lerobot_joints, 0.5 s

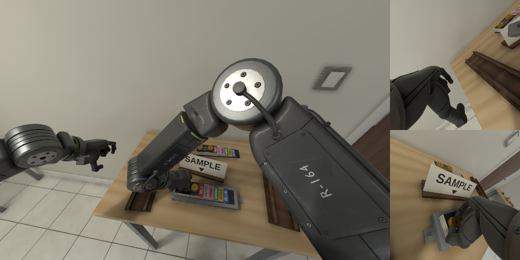R joints 120 -19 -125 101 -72 81 -14, 378 46 39, 0 -1 -100, 44 -90 0, 12, tips 14 23 90, 14 56 92, 6 38 53, -9 36 47, -18 35 43. L joints 119 87 -114 134 70 -63 42, 430 298 133, 1 0 -100, -99 17 -1, 33, tips 13 -8 91, 13 -70 93, 6 -37 62, -9 -34 56, -18 -32 49. Torso joints 676. Base. Camera 138 1 506, 77 -2 -64, -2 -100 0
{"right_j1.pos": 119.9, "right_j2.pos": -18.5, "right_j3.pos": -125.5, "right_j4.pos": 100.6, "right_j5.pos": -71.8, "right_j6.pos": 80.8, "right_j7.pos": -13.7, "right_grip.pos": 14, "right_thumb_x.pos": 14.1, "right_thumb_y.pos": 22.7, "right_thumb_z.pos": 90.2, "right_index_x.pos": 14.3, "right_index_y.pos": 56.3, "right_index_z.pos": 91.8, "right_middle_x.pos": 5.6, "right_middle_y.pos": 37.7, "right_middle_z.pos": 52.9, "right_ring_x.pos": -8.6, "right_ring_y.pos": 35.7, "right_ring_z.pos": 47.2, "right_little_x.pos": -18.2, "right_little_y.pos": 34.8, "right_little_z.pos": 42.9, "left_j1.pos": 118.9, "left_j2.pos": 87.3, "left_j3.pos": -114.1, "left_j4.pos": 134.0, "left_j5.pos": 70.1, "left_j6.pos": -63.2, "left_j7.pos": 42.0, "left_grip.pos": 41, "left_thumb_x.pos": 13.0, "left_thumb_y.pos": -8.2, "left_thumb_z.pos": 91.3, "left_index_x.pos": 13.2, "left_index_y.pos": -70.4, "left_index_z.pos": 92.7, "left_middle_x.pos": 5.6, "left_middle_y.pos": -36.9, "left_middle_z.pos": 61.8, "left_ring_x.pos": -8.5, "left_ring_y.pos": -33.6, "left_ring_z.pos": 55.6, "left_little_x.pos": -17.7, "left_little_y.pos": -32.3, "left_little_z.pos": 49.5, "t1.pos": 675.7, "forward.pos": 0.0, "left.pos": 0.0, "turn_left.pos": 0.0}

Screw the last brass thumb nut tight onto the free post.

{"right_j1.pos": 114.9, "right_j2.pos": -1.7, "right_j3.pos": -122.1, "right_j4.pos": 124.2, "right_j5.pos": -117.9, "right_j6.pos": 73.2, "right_j7.pos": -44.5, "right_grip.pos": 23, "right_thumb_x.pos": 13.3, "right_thumb_y.pos": 17.9, "right_thumb_z.pos": 90.3, "right_index_x.pos": 14.3, "right_index_y.pos": 60.0, "right_index_z.pos": 91.8, "right_middle_x.pos": 5.6, "right_middle_y.pos": 37.2, "right_middle_z.pos": 53.5, "right_ring_x.pos": -8.8, "right_ring_y.pos": 34.4, "right_ring_z.pos": 47.1, "right_little_x.pos": -17.9, "right_little_y.pos": 34.7, "right_little_z.pos": 43.3, "left_j1.pos": 118.8, "left_j2.pos": 87.3, "left_j3.pos": -114.2, "left_j4.pos": 134.0, "left_j5.pos": 69.8, "left_j6.pos": -63.1, "left_j7.pos": 42.1, "left_grip.pos": 41, "left_thumb_x.pos": 13.0, "left_thumb_y.pos": -8.0, "left_thumb_z.pos": 91.2, "left_index_x.pos": 13.3, "left_index_y.pos": -70.4, "left_index_z.pos": 92.8, "left_middle_x.pos": 5.6, "left_middle_y.pos": -36.9, "left_middle_z.pos": 61.9, "left_ring_x.pos": -8.6, "left_ring_y.pos": -33.5, "left_ring_z.pos": 55.6, "left_little_x.pos": -17.1, "left_little_y.pos": -32.3, "left_little_z.pos": 48.6, "t1.pos": 677.0, "forward.pos": -0.1, "left.pos": 0.1, "turn_left.pos": 0.0}
